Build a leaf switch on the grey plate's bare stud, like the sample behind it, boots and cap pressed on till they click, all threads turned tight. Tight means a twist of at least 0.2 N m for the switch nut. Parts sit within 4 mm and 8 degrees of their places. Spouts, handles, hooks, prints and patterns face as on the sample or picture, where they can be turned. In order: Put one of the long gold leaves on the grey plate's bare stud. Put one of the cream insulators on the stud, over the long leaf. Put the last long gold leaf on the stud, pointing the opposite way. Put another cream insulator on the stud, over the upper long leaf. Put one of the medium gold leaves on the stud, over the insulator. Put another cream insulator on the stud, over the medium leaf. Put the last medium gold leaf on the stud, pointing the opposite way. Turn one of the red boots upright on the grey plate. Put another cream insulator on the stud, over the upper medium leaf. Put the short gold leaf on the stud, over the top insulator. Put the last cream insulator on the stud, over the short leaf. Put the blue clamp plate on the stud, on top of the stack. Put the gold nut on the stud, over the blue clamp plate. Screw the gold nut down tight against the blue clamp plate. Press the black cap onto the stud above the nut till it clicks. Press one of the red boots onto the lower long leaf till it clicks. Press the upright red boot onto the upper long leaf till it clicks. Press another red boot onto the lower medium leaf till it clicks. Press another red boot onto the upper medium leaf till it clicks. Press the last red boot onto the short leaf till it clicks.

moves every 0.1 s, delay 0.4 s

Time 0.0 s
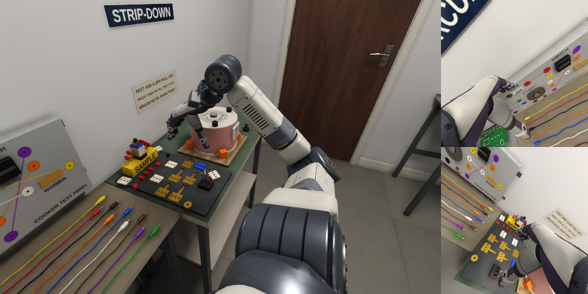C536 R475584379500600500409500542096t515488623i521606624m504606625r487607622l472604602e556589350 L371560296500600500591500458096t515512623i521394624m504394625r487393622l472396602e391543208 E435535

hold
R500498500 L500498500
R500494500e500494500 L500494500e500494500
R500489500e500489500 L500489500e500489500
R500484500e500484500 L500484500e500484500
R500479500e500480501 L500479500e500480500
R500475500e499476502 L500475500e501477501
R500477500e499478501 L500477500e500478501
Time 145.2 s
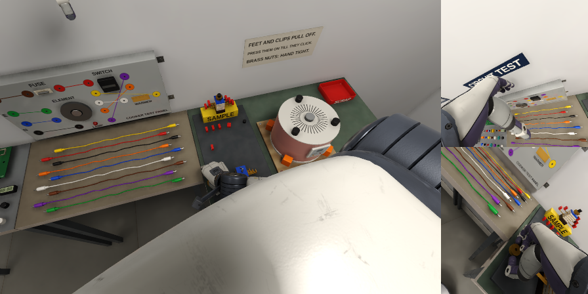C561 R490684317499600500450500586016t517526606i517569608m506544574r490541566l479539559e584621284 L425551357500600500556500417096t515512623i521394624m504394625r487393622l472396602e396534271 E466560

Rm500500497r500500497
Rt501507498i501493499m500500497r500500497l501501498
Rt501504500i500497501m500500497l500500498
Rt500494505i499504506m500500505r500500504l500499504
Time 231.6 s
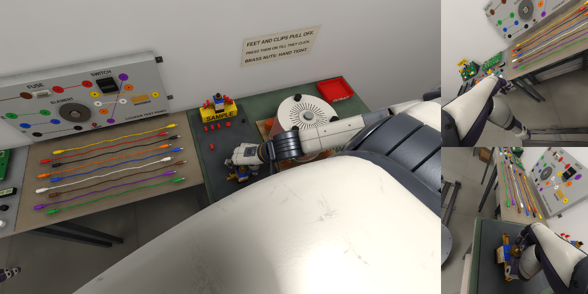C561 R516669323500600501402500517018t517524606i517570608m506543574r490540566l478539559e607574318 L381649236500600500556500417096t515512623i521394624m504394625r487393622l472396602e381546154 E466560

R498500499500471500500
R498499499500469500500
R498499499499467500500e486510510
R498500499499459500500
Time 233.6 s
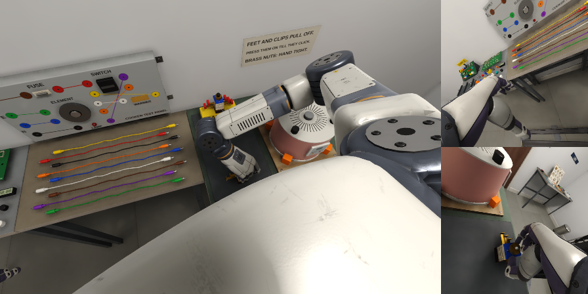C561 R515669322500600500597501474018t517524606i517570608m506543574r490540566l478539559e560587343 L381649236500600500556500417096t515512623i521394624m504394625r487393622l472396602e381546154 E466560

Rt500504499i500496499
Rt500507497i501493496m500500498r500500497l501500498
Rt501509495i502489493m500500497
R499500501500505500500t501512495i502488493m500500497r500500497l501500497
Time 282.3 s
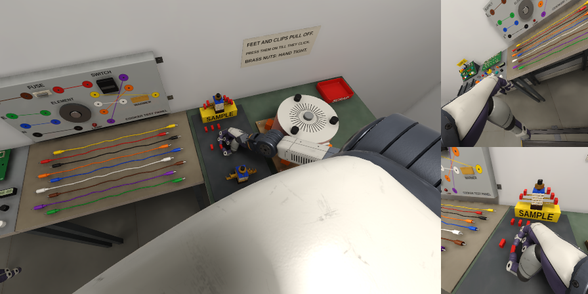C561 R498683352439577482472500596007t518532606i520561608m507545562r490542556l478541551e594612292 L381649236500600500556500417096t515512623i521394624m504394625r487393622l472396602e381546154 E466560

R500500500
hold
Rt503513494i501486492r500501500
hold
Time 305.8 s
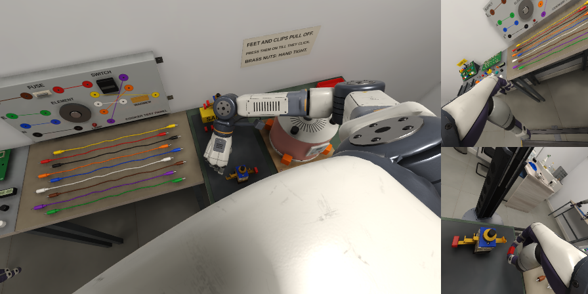C561 R500669325500600500487500401005t515534624i516562625m506545562r490542556l478541551e572595333 L381649236500600500556500417096t515512623i521394624m504394625r487393622l472396602e380546154 E466560

R502500496500496500500
hold
R500500500
hold
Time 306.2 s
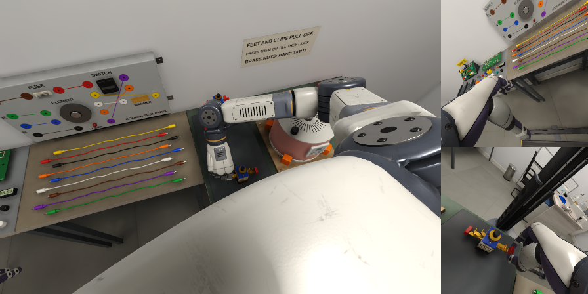C561 R502668319500600500527500404005t515534624i516562625m506545562r490542556l478541551e568596335 L381649236500600500556500417096t515512623i521394624m504394625r487393622l472396602e381546154 E466560

R500501500499501500500
R500504500
R500506501500501501500
R500506501500501501500
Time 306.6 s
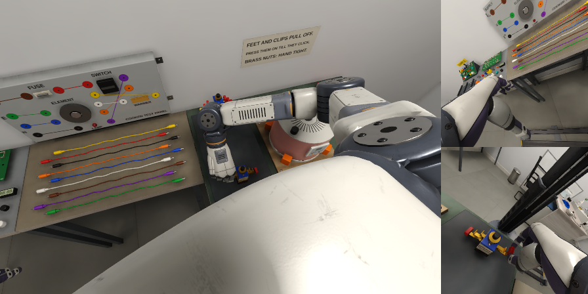C561 R502668318500600500529500404005t515534624i516562625m506545562r490542556l478541551e567596335 L381649236500600500556500417096t515512623i521394624m504394625r487393622l472396602e380546154 E466560

R500505501
R500504500
R500504500
R500505500
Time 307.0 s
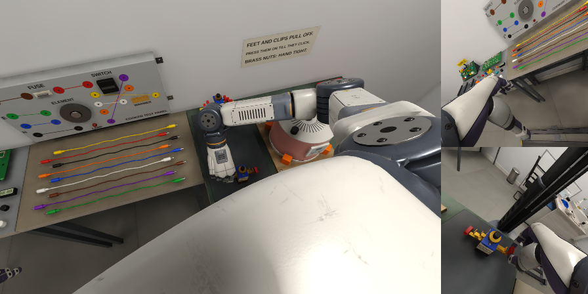C561 R502670318500600499527500404005t515534624i516562625m506545562r490542556l478541551e567596335 L381649236500600500556500417096t515512623i521394624m504394625r487393622l472396602e380546154 E466560

R500505500
R500505500
R500505500
R501504500
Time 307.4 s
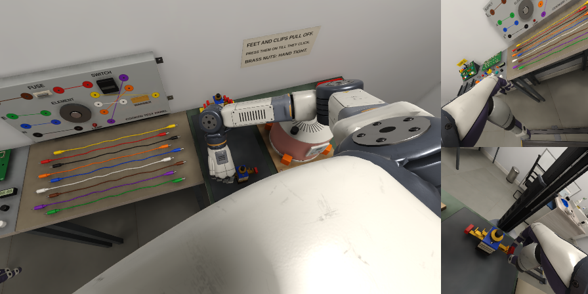C561 R502672318500600499527499404005t515534624i516562625m506545562r490542556l478541551e567597334 L381649236500600500556500417096t515512623i521394624m504394625r487393622l472396602e380546154 E466560

R501503500
hold
hold
Rt503520493i504479492m500500501r500501500
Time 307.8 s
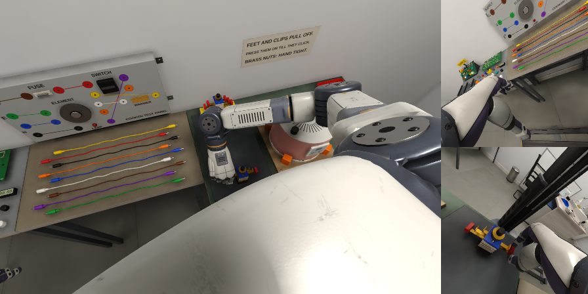C561 R502674318500600499527499404005t515534624i516562625m506545562r490542556l478541551e567598334 L381649236500600500556500417096t515512623i521394624m504394625r487393622l472396602e380546154 E466560

Rt505535483i507465482l500500501
Rt508547470i510454468
R501503501t509547469i509454467
R501505501t510548469
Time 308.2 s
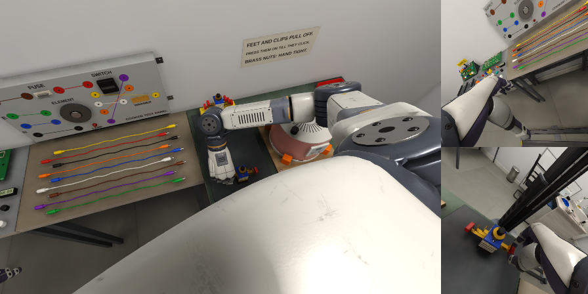C561 R502674319499600499527499404005t515534624i516562625m506545562r490542556l478541551e567598334 L381649236500600500556500417096t515512623i521394624m504394625r487393622l472396602e380546155 E466560

R501506500t509545471i511452467l500500499
R502507499t509543472i511450466
R502509498
R502511498
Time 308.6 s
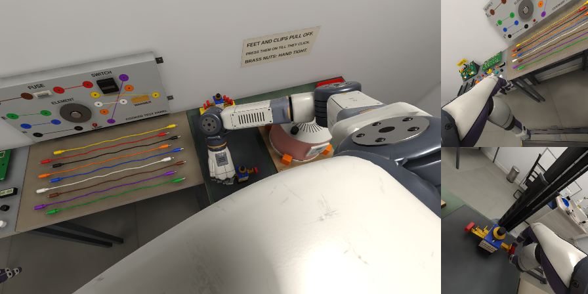C561 R502675319499600499527500404003t514537623i516564624m506545563r490543556l478541552e566598334 L381649236500600500556500417096t515512623i521394624m504394625r487393622l472396602e380546154 E466560

R503511498t509543470i511450468m500500499
R503512498
R503512498
hold
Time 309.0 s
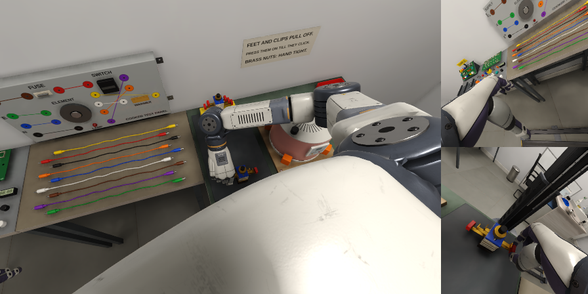C561 R502676319499600499527500404002t514539622i515565624m506545563r490543556l478541551e566598334 L381649236500600500556500417096t515512623i521394624m504394625r487393622l472396602e380546155 E466560

R503508496t509541472
R503505496
R502502496
R502500496
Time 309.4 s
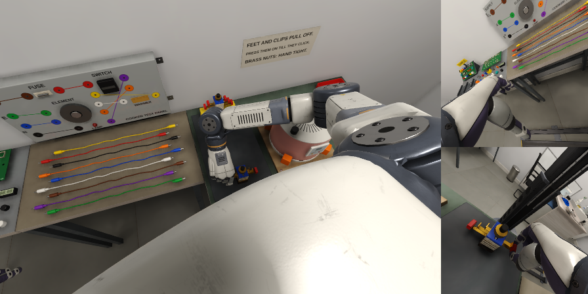C561 R502676320499600499527500404000t513541621i515568624m506545562r490543556l478541551e566599334 L381650236500600500556500417096t515512623i521394624m504394625r487393622l472396602e380546155 E466560

R502500496
hold
hold
R500500499500500500500
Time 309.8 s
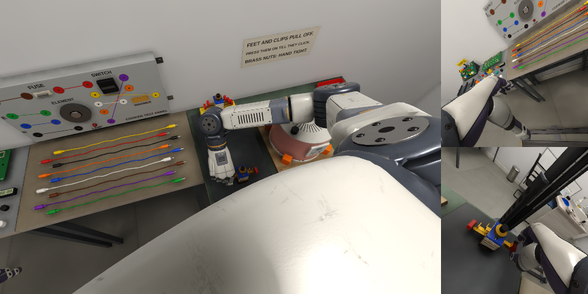C561 R502676319499600499527500404000t513541621i515568624m506545562r490543556l478541551e566598334 L381649235500600500556500417096t515512623i521394624m504394625r487393622l472396602e381546154 E466560

hold
hold
hold
R500500500
hold
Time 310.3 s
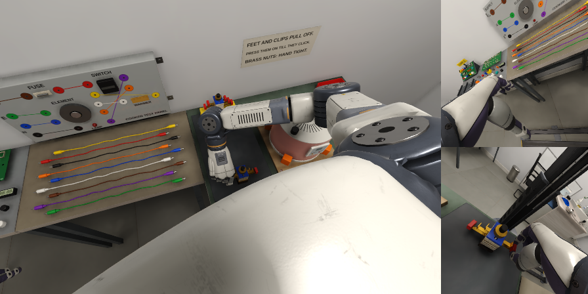C561 R502675320499600500527500404000t513541621i515568624m506545562r490543556l478541551e566598334 L381649235500600500556500417096t515512623i521394624m504394625r487393622l472396602e380546154 E466560

hold
Rt509539473i512446467
R500500500
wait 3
Rt507535478i510450472
Rt503518492i504474492
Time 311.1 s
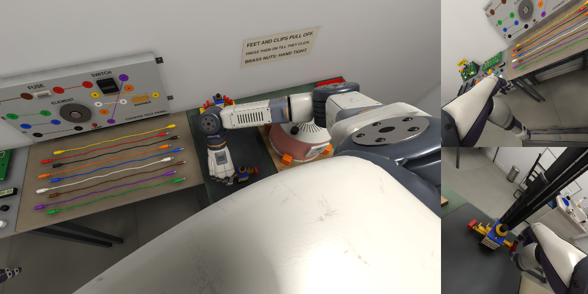C561 R502675320499600499527499404000t514542621i515569624m506545562r490543556l478541551e566598334 L381649236500600500556500417096t515512623i521394624m504394625r487393622l472396602e380546154 E466560

Rt500499500i500501500
Rt500499500i500503500
Rt500500499
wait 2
R501495498t500499500i500503501m500499503r500499502l500499502
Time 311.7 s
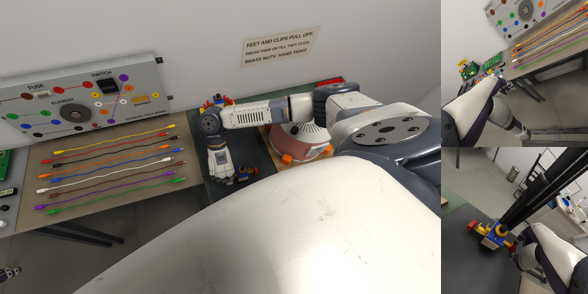C561 R502675320499600499527500404004t513539622i515570625m506545562r490543556l478541551e566598334 L381649236500600500556500417096t515512623i521394624m504394625r487393622l472396602e380546154 E466560

R502488496t502497502i501496500m500499511r500497509l501498508
R500480502500504500500t503507499i502487498m500499508r500498506l501498506
R497474512499509500500t504517494i503477494m500500502r500500501l501500501
R495479521499520500500t500489502i499500501m500500502r500500502l500500502
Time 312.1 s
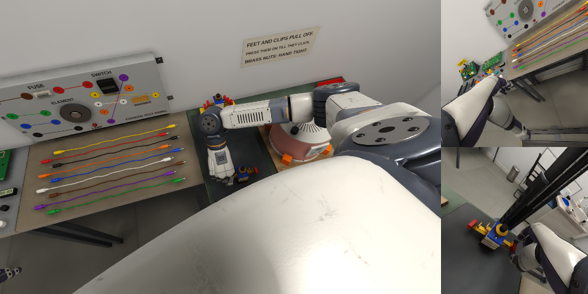C561 R502675320499600500527500404006t513538621i515572625m506545563r490543557l478541551e566598334 L381649236500600500556500417096t515512623i521394624m504394625r487393622l472396602e380546154 E466560

R495492524499531499500r500500502l500500502
R496501524499538499500m500500502l500500502
R496503523499541500500m500500502r500500502l501500502
R496503522499541501500m500500502
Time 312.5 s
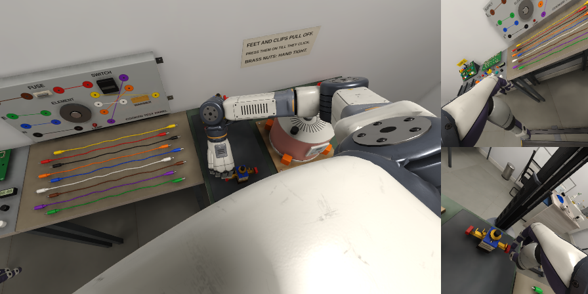C561 R501666324499600499512499401000t516544620i517558623m506543570r490541562l478540556e570594335 L381649236500600500556500417096t515512623i521394624m504394625r487393622l472396602e380546154 E466560

R495504521499540501500t500499500
R495504521499540501500e521492492
R496504521500540501500
R496504521500541502500
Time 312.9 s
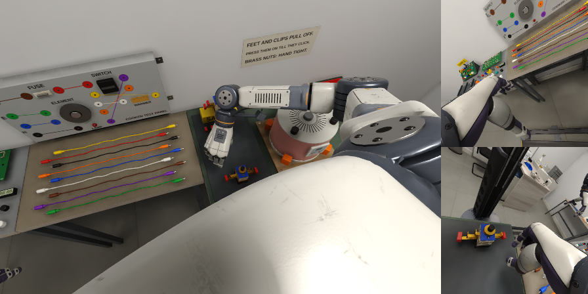C561 R499666334499600497455497411013t515527624i515567626m506543574r490540566l479539559e578593332 L381649236500600500556500417096t515512623i521394624m504394625r487393622l472396602e380546154 E466560

R496504520500540502500
R496504519500539501500
R496504519501538501500
R495504518501537502500e509510485
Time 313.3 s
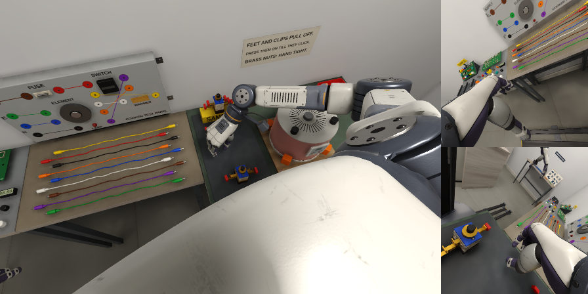C561 R497668343496600498412496452014t515527624i515567626m506543574r490540566l479539560e587590328 L381649235500600500556500417096t515512623i521394624m504394625r487393622l472396602e380546154 E466560

R494503518501537502500e506529472
R494504518501538501500e500539465
R495504520501540501500e492544462
R495504521502541501500
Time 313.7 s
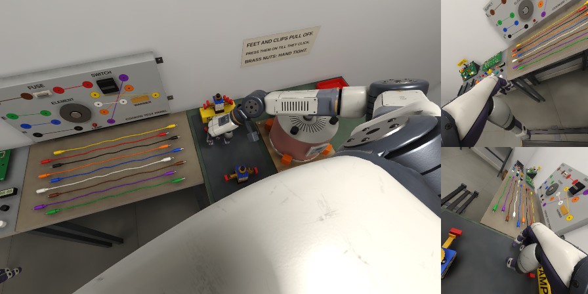C561 R495669352494600500400494507014t515527624i515567626m506543574r490540566l479539560e592590324 L381649236500600500556500417096t515512623i521394624m504394625r487393622l472396602e380546154 E466560

R495504521502541501500
R495504523502541500500
R495505525502540500500
R494506524502534499500
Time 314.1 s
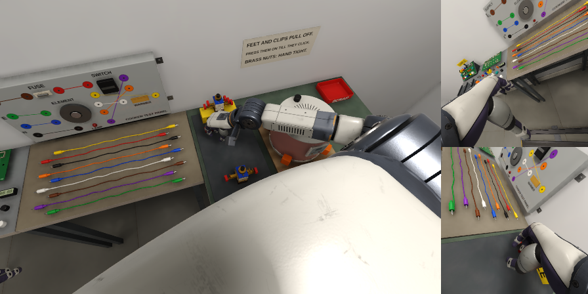C561 R492671361493600505425492566014t515527624i515567626m506543574r490540566l479539560e588608309 L381649236500600500556500417096t515512623i521394624m504394625r487393622l472396602e380546154 E466560

R495507520501520499500
R496506515501509499500
hold
hold
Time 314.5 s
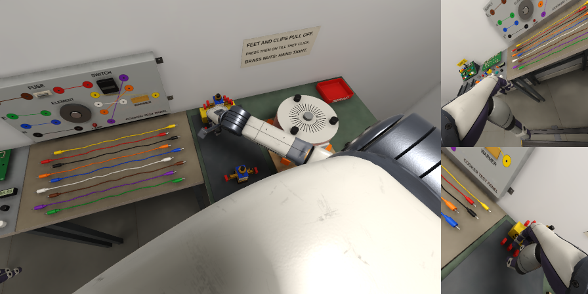C561 R491673371496600509465490593014t515527624i515567626m506543574r490540566l479539560e570625296 L381649236500600500556500417096t515512623i521394624m504394625r487393622l472396602e380546155 E466560

R500500499
hold
hold
R499505502
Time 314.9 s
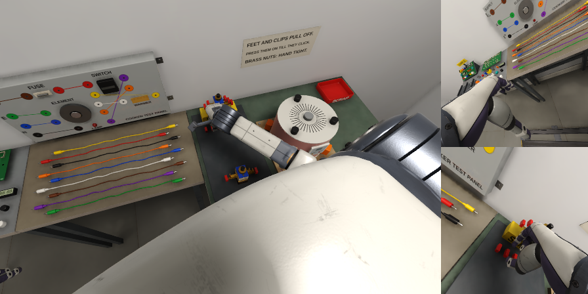C561 R490675374497599510472490595014t515527624i515567626m506543574r490540566l479539560e565626296 L381649235500600500556500417096t515512623i521394624m504394625r487393622l472396602e380546154 E466560

R499509504500499500500
R499510503
R500509501
R499507500
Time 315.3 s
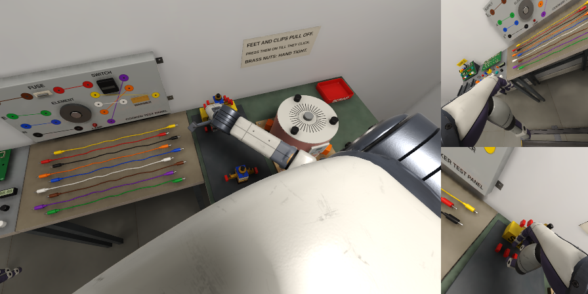C561 R490675375498599510472490595014t515527624i515567626m506543574r490540566l479539560e565626296 L381649236500600500556500417096t515512623i521394624m504394625r487393622l472396602e380546154 E466560

R500506500
R500504500
R500503500
hold
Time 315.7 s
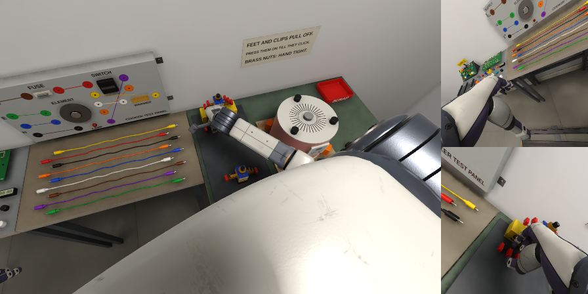C561 R490679375497599510471490595014t515527624i515567626m506543574r490540566l479539560e564627296 L381649236500600500556500417096t515512623i521394624m504394625r487393622l472396602e380546154 E466560

hold
Rt500505500i500495500
hold
Ri500494500
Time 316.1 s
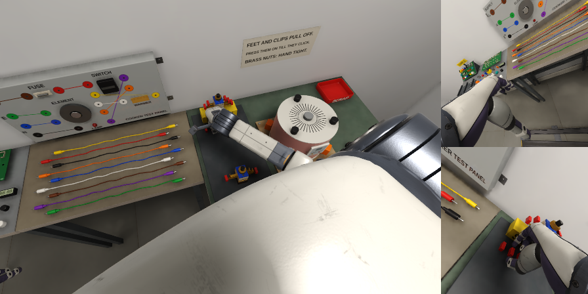C561 R489681375497599510471490595014t515527624i515567626m506543574r490540566l479539560e563627296 L381649236500600500556500417096t515512623i521394624m504394625r487393622l472396602e380546154 E466560

Rt500505500i500494500
Rt500505500i501494500
Rt501505499i501495499
Rt501512496i502488496m500500497r500500498l500500498
Rt502520493i503482492r500500497
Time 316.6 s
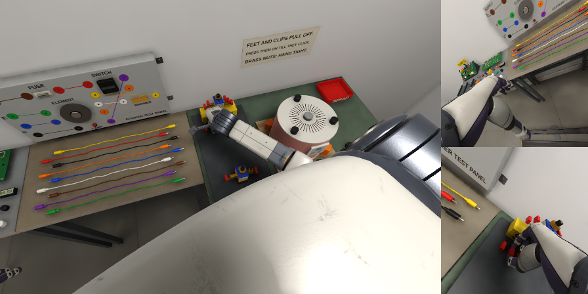C561 R490681375497599510471490595008t515530625i515562626m506543574r490540566l479539560e563627296 L381649236500600500556500417096t515512623i521394624m504394625r487393622l472396602e380546155 E466560

Rt502521492i503481492m500500497l501500497
Rt502523492i503480492m500500497r500500497
Rt502522493m500500497r500500497l501500497
Rt502521493m500500497r500500497
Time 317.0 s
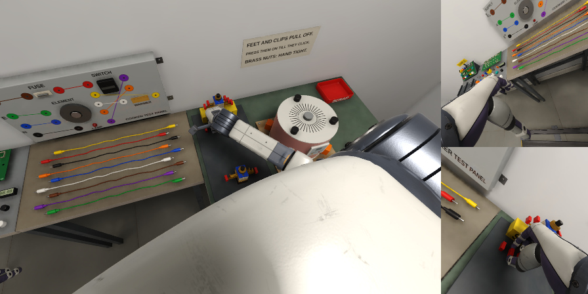C561 R490681375497599510471490595006t515530625i516560626m506543573r490540565l479539559e563627296 L381649236500600500556500417096t515512623i521394624m504394625r487393622l472396602e380546155 E466560

Rm500500497r500500497l500500498
R503498498m500500497r500500497l500500498
R507492492
R514488482m500500497r500501498l500501498
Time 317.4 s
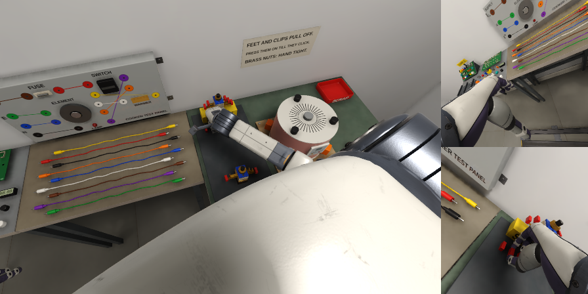C561 R490681375497599510471490595006t515531624i515559625m507544569r490540561l479539555e563627296 L381649236500600500556500417096t515512623i521394624m504394625r487393622l472396602e380546155 E466560

R522487470499500500500e531495482
R529487460e539491476
R534486456498501500500t503522493m500501498r499501499l500501499
R536486454
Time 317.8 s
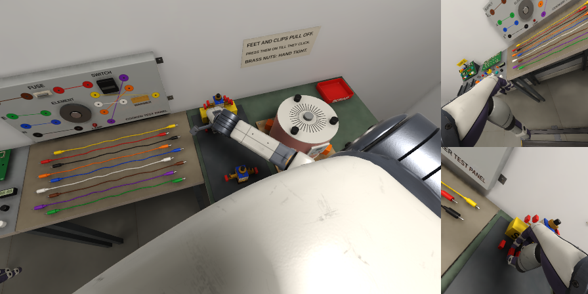C561 R493678371497599510471490595006t515531624i515560625m507544566r491540558l479540553e568627293 L381649235500600500556500417096t515512623i521394624m504394625r487393622l472396602e381546154 E466560

R536485453498500499500
R535485452498500499500r500502499l500501499
R535486453498500500500e540470467
R533488457498500500500e536468468
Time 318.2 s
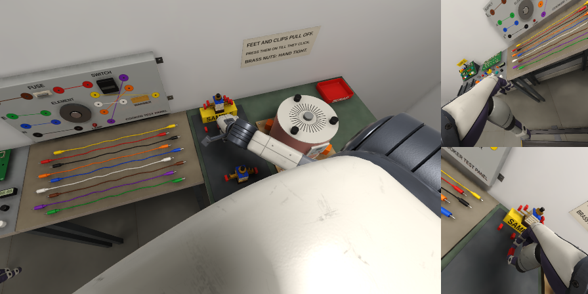C561 R505672356497600508472491596006t515531624i515560625m507545563r490541557l479541552e585621281 L381649236500600500556500417096t515512623i521394624m504394625r487393622l472396602e380546154 E466560

R529491462e528470469
R521498473e518478476
R510507485e507490486
R503509495
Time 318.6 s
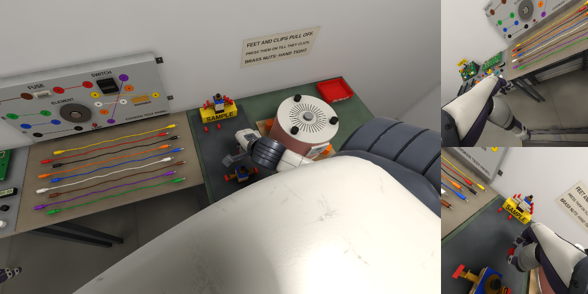C561 R520666336498600506472493596006t515532624i515560626m507545563r490543556l478542551e602609266 L381649236500600500556500417096t515512623i521394624m504394625r487393622l472396602e380546154 E466560

R501506499
hold
hold
hold
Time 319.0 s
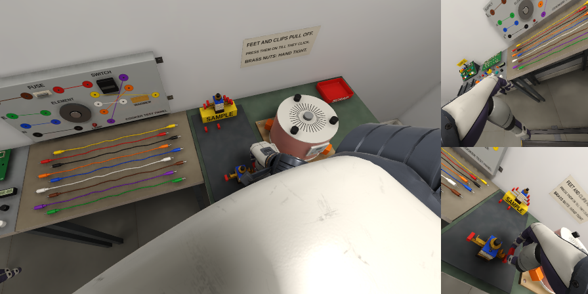C561 R527666326498600505472494596006t515532624i515560626m507545563r490543556l478542551e607603259 L381649236500600500556500417096t515512623i521394624m504394625r487393622l472396602e380546154 E466560

R499500501499500500500
R498502501
R498504501499500501500
R498505500498500502500
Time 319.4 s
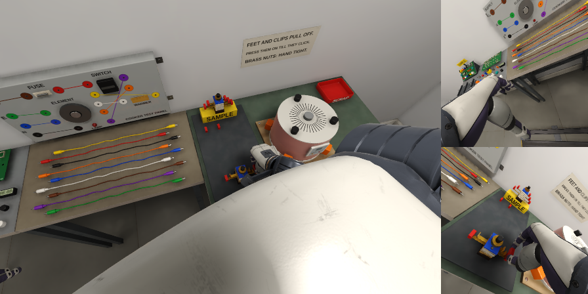C561 R528667325498600505472494596006t515532624i515560626m507545563r490543556l478542551e607603258 L381649236500600500556500417096t515512623i521394624m504394625r487393622l472396602e380546154 E466560

R498504500
R499504500
R500505500
R500505500
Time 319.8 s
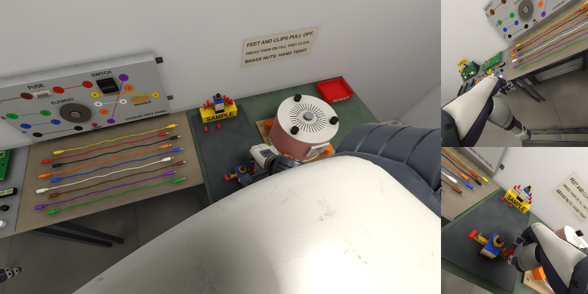C561 R527668326497600504472496596006t515532624i515560626m507545563r490543556l478542551e606604259 L381649236500600500556500417096t515512623i521394624m504394625r487393622l472396602e381546154 E466560

R500505500
R500505500
R500505500
R500504500
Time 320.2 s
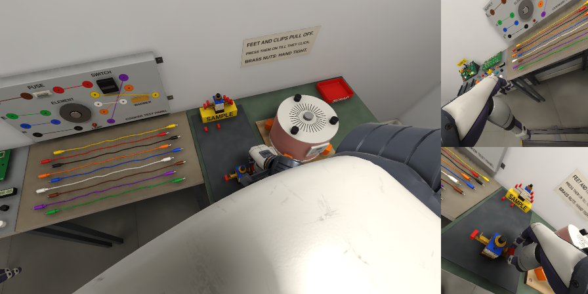C561 R526670326496600503472496596006t515532624i515560626m507545563r490543556l478542551e606605259 L381649236500600500556500417096t515512623i521394624m504394625r487393622l472396602e380546154 E466560

R500503500
hold
hold
Rt504534485i507468484m500500501r500500501l500499501
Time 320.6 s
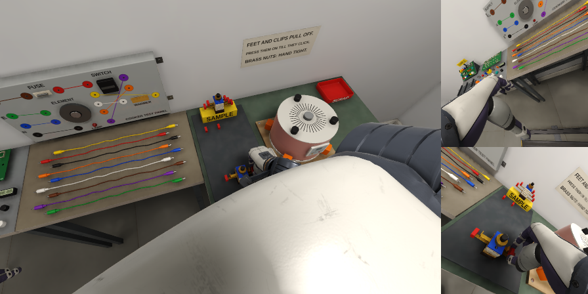C561 R526672326496600503472496596006t515531625i515560626m507545563r490543556l478542551e605605259 L381649236500600500556500417096t515512623i521394624m504394625r487393622l472396602e380546154 E466560

R500503501t507548471i511455469
R500504500t508551467i512453465
R501505500i512452464l501501500
R502507500m500500499r500500499
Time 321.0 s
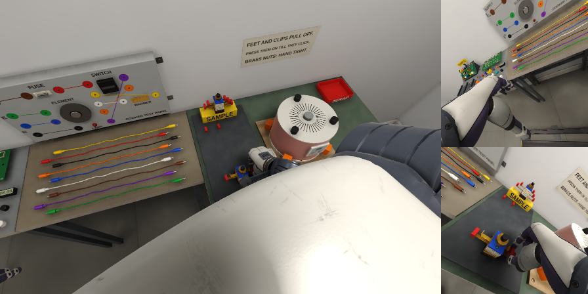C561 R526672326496600503472496596006t515532624i516560625m507545563r490543556l478542551e605605259 L381649236500600500556500417096t515512623i521394624m504394625r487393622l472396602e380546154 E466560

R502508501t509547469i513449463
R502510502t509545471
R502513502
R503514502t508546470i512448465
